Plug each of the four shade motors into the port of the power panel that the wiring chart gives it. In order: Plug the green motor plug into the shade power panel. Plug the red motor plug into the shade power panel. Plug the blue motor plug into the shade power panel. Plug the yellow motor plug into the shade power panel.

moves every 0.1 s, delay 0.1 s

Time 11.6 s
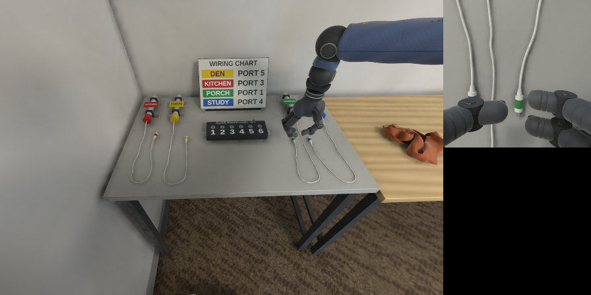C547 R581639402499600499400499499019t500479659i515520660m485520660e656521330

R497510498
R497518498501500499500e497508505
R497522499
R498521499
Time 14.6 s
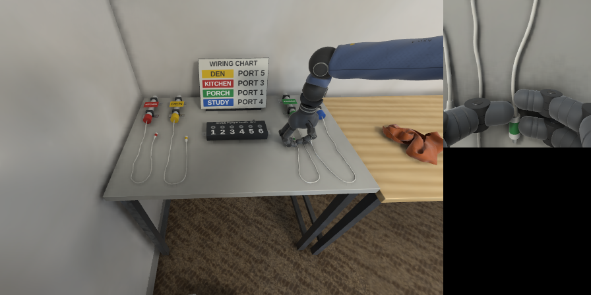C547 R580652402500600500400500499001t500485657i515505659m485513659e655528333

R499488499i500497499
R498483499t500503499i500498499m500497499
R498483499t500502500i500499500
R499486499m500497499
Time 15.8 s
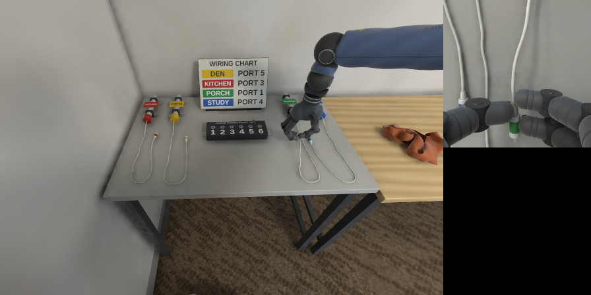C547 R578641402494600496400494506002t500485659i515506660m485513660e657523330

R478473499490517515500
R469474499489519517500t500504498i500497498m500496498
R463476500488520518500e508516496
R461480499488520519500t500505498i500496498m500495498e510520494
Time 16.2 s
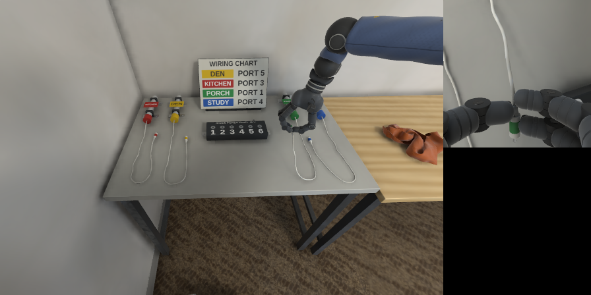C547 R566630402469594486410475534001t500486658i515506660m485513660e660528328

R460484500489521519500
R459487501489521519500t500506497i500495497m500494497
R458489503489520519500
R457491505489520519500
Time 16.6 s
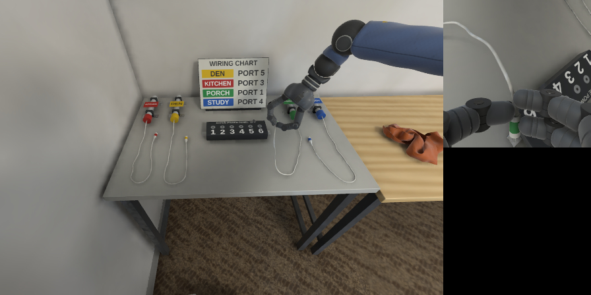C547 R548624402441580485433462564000t500486658i515505660m485513660e664540325

R456493506489521520500
R457495508489521520500e510547486
R457497509489521520500e508547487
R456498510489521519500
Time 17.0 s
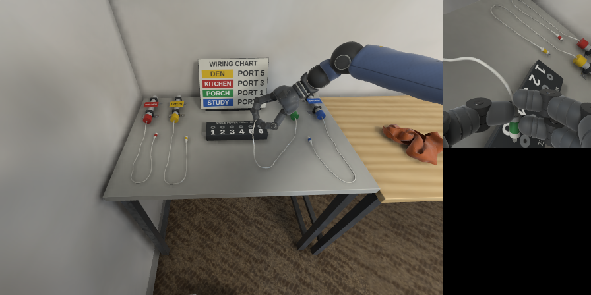C547 R530622406420559494466462586000t500486658i515505660m485513660e667558321

R456500510489521520500
R456500511490521520500
R456503511490522520500e496555489
R456504512489522520500e491553492
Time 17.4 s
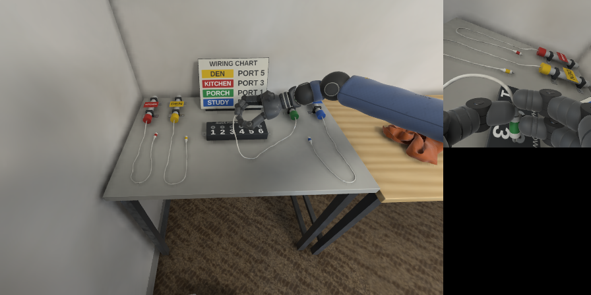C547 R513621411409539509498471596000t500486658i515505660m485513660e667574319

R456507512489522520500
R458510512490521519500
R466513511491520517500
R475514509492518515500
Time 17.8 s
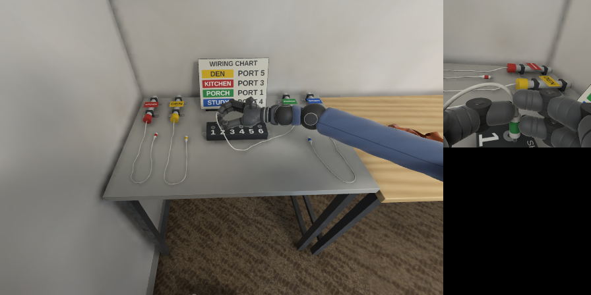C547 R495625418408517535535494594000t500486658i515505659m485513660e659601317

R484512504494513511500
R491508501497508507500
R496504500499504504500t500505497i500496498
Rt500503498i500498499m500496498
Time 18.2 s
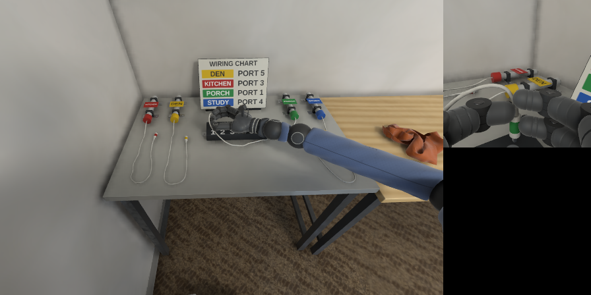C547 R491629420411509546546504589000t500486658i515505659m485513660e655611315

Rt500502499m500496499
hold
hold
hold
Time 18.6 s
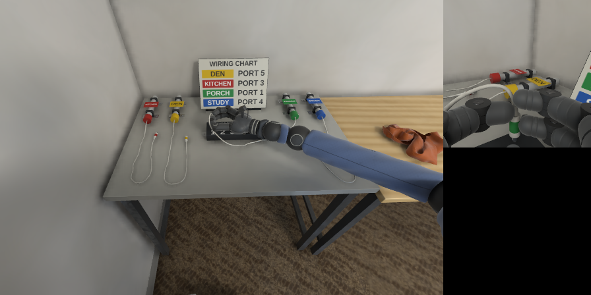C547 R491629420412508546547505588001t500486659i515505660m485513661e655612314

R499500499t500505497i500497498m500495497
R498502499t500506497i500496498m500494497
R498503498
R499503498501501500500
R499503498e500501499
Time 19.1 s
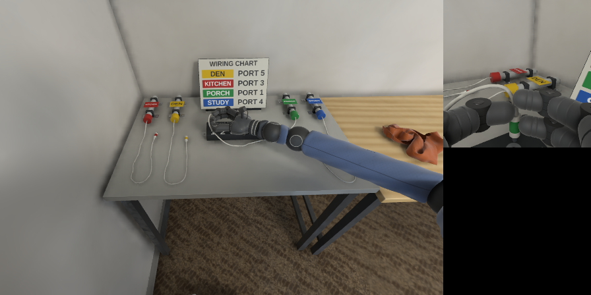C547 R491630420412508546547505588000t500486658i515505660m485512661e655613313

R499504498501500500500
R499503499
R499505499
R499504499
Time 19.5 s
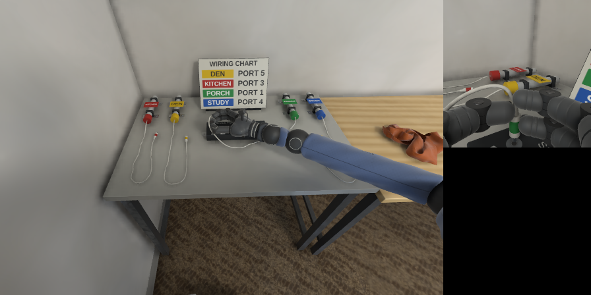C547 R491632419412508547547504588000t500486658i515505660m485512661e655614313

R499503499
R499501499
R499501499
R500502499
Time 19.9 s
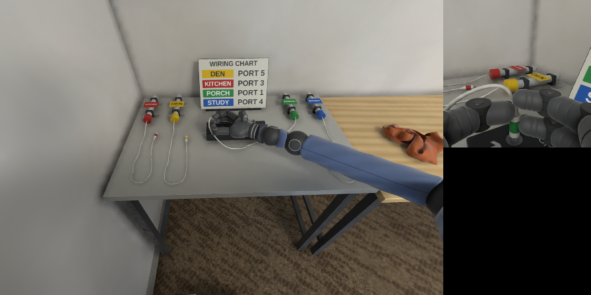C547 R491634419412507547547504588000t500486658i515505660m485512661e654614313

R500504499t500507496i500495497m500493496
R499506499t500508496i500494497m500492496
R499507499t500509495i500493496m500491495
R499509499t500510494i500493496m500490495
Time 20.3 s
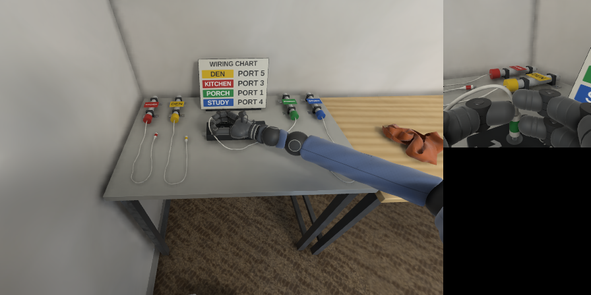C547 R491634420412507547547503588000t500486658i515504660m485512661e654615313

R500511499t500511493i500492495m500489494
R500513499t500512493
R500514500i500492495
R499515500
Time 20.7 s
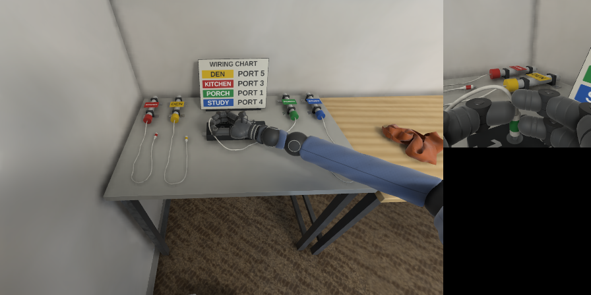C547 R491635420412507547547503588000t500486658i515504659m485512660e654616314

hold
R500515499
Ri500492495
R500507498500500500500
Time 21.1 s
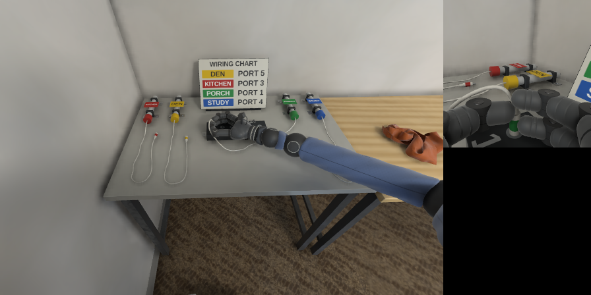C547 R491637420412507547547504588000t500486659i515503659m485511660e654616313

R500505498t500518489i500487492m500485492
R500503498t500521486i500485490m500482490
R500501498t500518487i500488491m500484491
Rt500507494i500500496m500494495
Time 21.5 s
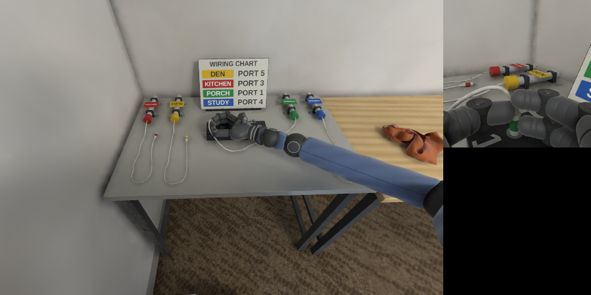C547 R491636420412507547547504588000t500487659i515503659m485512660e654616313

Rt500495500i500514500m500506499
Rt500490502i500518501m500510500
Rt500489502i500517502m500511501
Rt500491500i500508501m500506501
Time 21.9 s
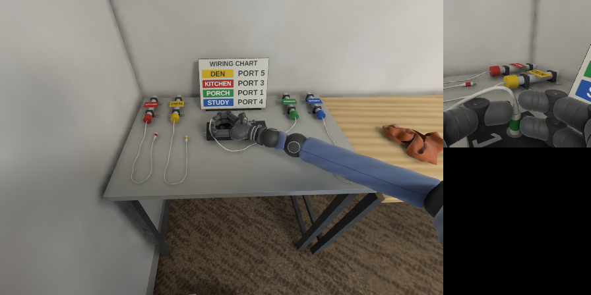C547 R491637419412507547547504588015t500480660i515517660m485518660e654616312

hold
hold
R501498498t500499499
R504497496
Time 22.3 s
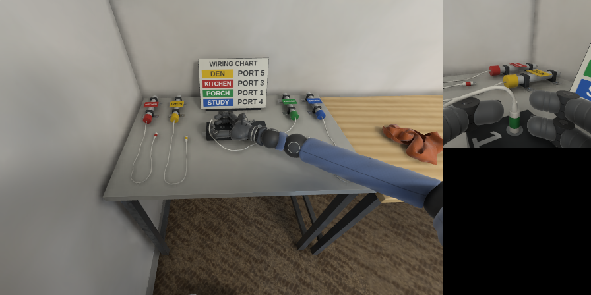C547 R491637419412507547547504588026t500474659i515522660m485522660e654616312

R507497495t500501500m500499500e507495496
R508497495e508494495
R511494493t500501500e511493492
R516490489t500501500
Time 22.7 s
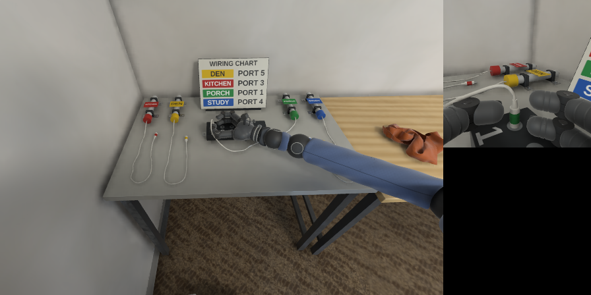C547 R495636418412507547547504588024t500475658i515522660m485521660e658614310

R520482487501499499500t500501500
R522473487502497497500
R516464490504493494500t500501500
R507458496506489490500e513457512
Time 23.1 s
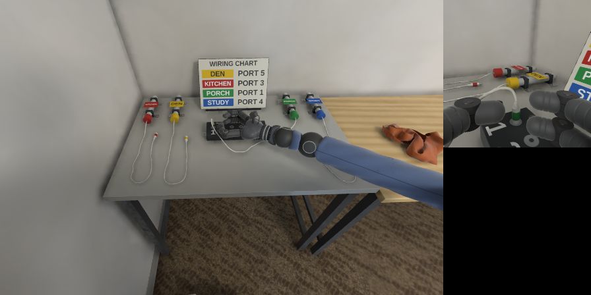C547 R503628413411509545545501589023t500476658i515522660m485521660e666605305

R494459500508485486500e501460525
R479464501509482482500e485476535
R467474500510480481500e471484545
R460482500511479481500e464472554
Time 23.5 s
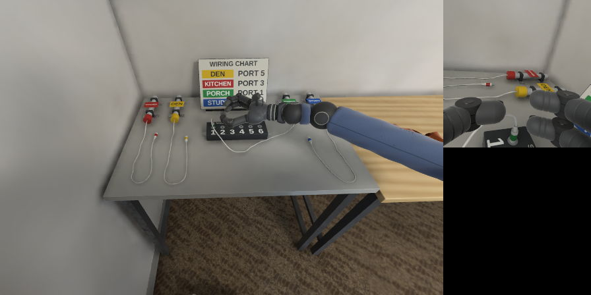C547 R499612412406524526522482596023t500476658i515522660m485521660e661593319

R457490500511480481500e460460557
R456494500511480480500e455454557
R455497499510480480500e449452555
R455500499510481480500e443450552
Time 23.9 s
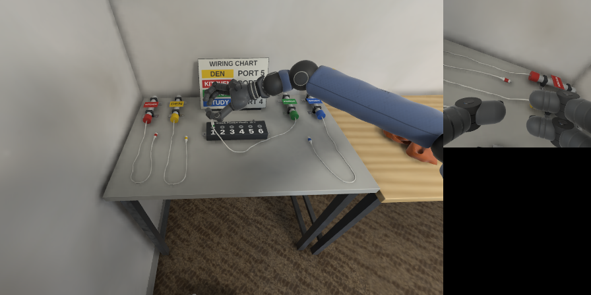C547 R481610411411546504486465592023t500477658i515522660m485521660e642576343

R455502499511481480500e438447548
R456503499511481481500e434446543
R456504499511481481500e428446539
R458505499510482481500e424448532
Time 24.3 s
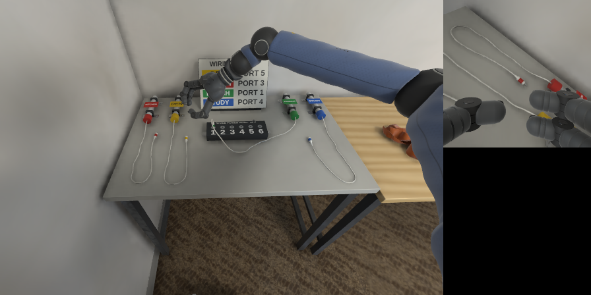C547 R463613410428568490451459577023t500477658i515522660m485521660e614554361

R460507498510483482500e425452525
R461508498510483483500e423456519
R462509498510483483500e420457513
R464513497510484483500e420461507
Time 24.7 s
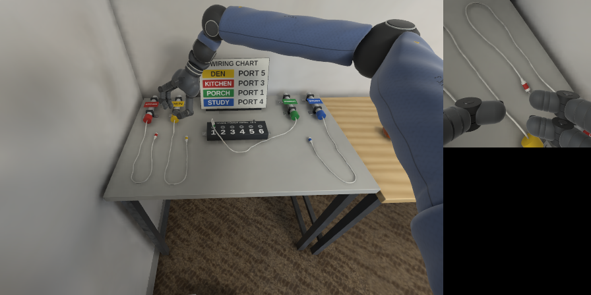C547 R446617409451586485423466554023t500477658i515522660m485521660e581534369

R466516497510485484500e419462501
R468518498510484484500e418466496
R470523498510484484500e417479493
R475527498510484484500e421490490
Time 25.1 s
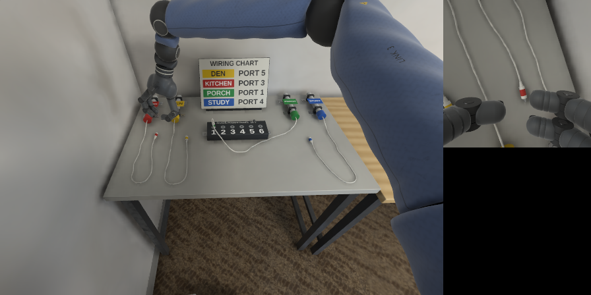C547 R434625409475596488407479529023t500477658i515522660m485521660e548520368

R481529498509484485500e428493487
R488526498508487487500e441499488
R494518498506491491500e461501491
R498511498504495495500e478503495
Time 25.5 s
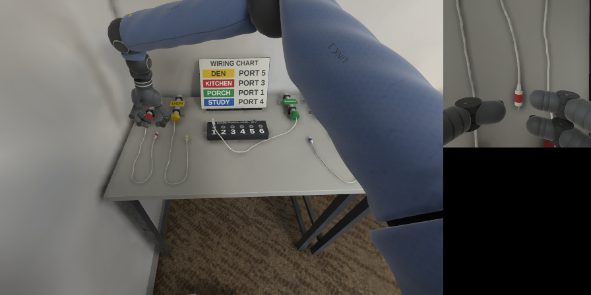C547 R427636408497600497400497507023t500477658i515522660m485521660e525518363

R501504499503498498500e491504499
Re497502500
R501498499500500500500
hold
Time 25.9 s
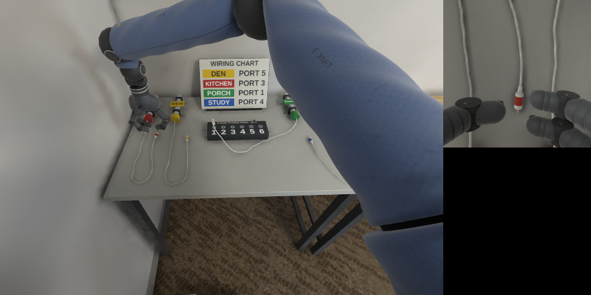C547 R427639408500600500400500504023t500477658i515522660m485521660e522518363

hold
hold
hold
R501500498
hold
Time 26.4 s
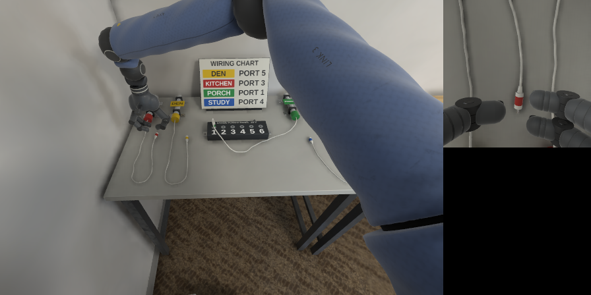C547 R427638408500600500400500504023t500477658i515522660m485521660e523518363

R501499499
hold
hold
R499505498
R498511496500501500500
